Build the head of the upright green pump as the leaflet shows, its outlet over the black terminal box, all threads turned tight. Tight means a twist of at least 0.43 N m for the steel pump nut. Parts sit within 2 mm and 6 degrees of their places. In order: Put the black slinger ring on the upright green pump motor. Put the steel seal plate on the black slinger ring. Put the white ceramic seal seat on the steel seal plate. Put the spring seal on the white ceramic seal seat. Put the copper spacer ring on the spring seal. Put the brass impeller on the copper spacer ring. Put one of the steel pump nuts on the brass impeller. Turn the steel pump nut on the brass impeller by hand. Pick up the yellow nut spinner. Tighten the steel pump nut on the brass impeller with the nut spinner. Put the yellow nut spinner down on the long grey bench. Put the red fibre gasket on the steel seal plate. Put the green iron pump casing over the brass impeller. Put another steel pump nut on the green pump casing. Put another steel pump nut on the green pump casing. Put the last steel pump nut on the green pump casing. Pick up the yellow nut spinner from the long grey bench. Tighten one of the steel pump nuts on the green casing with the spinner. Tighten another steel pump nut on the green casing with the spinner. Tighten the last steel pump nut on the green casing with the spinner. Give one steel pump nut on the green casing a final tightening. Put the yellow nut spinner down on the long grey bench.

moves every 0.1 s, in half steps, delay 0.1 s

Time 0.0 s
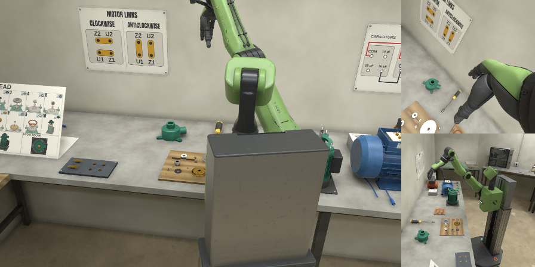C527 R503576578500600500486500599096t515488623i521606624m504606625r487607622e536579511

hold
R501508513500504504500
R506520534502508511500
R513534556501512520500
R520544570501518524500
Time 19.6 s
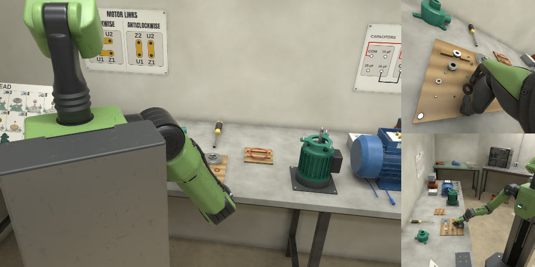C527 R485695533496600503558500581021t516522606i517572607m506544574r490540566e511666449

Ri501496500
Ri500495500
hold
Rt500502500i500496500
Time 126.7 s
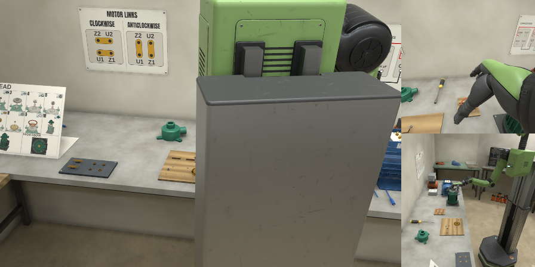C527 R548632539458579546548476585072t515488623i516606624m506544574r490540566e572616423

B500500576
B500500572
B500500565
B500500556
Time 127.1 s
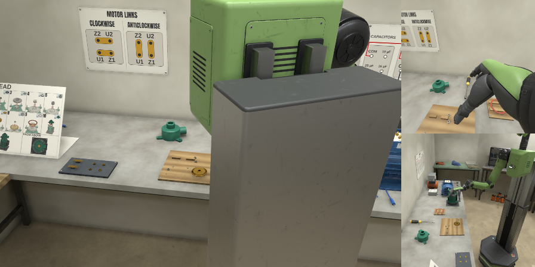C527 R512632540450579536529476593072t515488623i516606624m506544574r490540566e561616433

R503498499 B500500544
B500500530
R502500501 B500500514
R504500501
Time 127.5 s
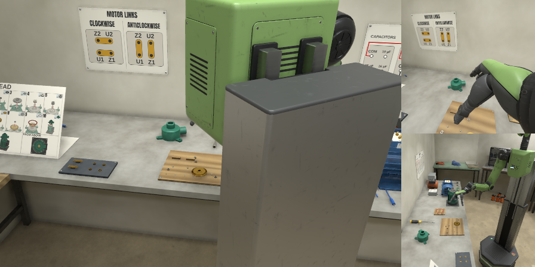C527 R493632538446579530518476596072t515488623i516606624m506544574r490540566e553616438

hold
R501500498
hold
hold
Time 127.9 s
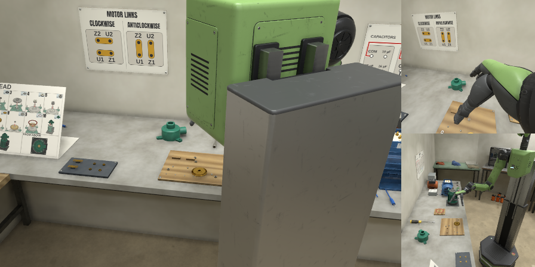C527 R494632538446579530518476595072t515488623i516606624m506544574r490540566e553616438

hold
R507528498494502498500t500509502i500495502
R514558497488502493500t500516502i500488502
R520584493480504490500
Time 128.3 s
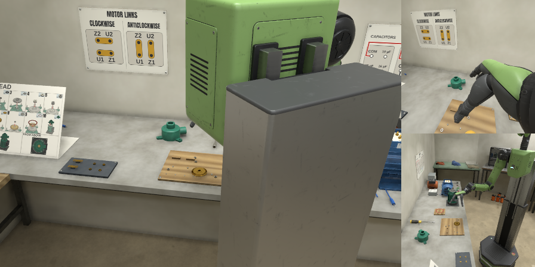C527 R495637538448581527518480596062t515495624i516600625m506544574r490540566e553616437

R523596490478504490500i500489500
R527604485476504489500i499497499
R531604482477504487500t499500498i499497500
R529602481480504490500t500499499i500495500m500500499
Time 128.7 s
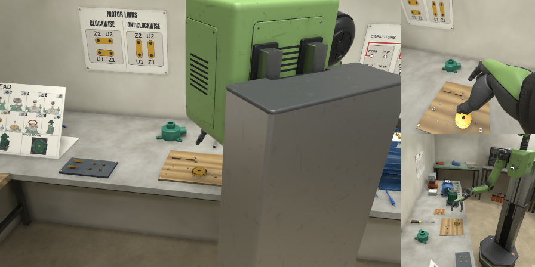C527 R500656535454587516520492598048t515504625i515591625m506544574r490540566e553616437

R524598483486502492500t500500499i500499500m499500500
R512584490491500495500t500503500i500496500
R505562498t499500500i500502500m500500501
R500534500
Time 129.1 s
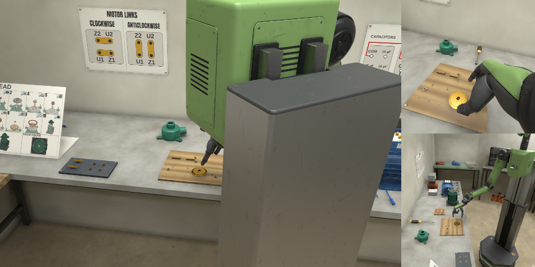C527 R504675532459591508520500598045t515505624i515587625m506544574r490540566e552616438

R501512498500500500500t500499500
hold
hold
R487518506500496500500
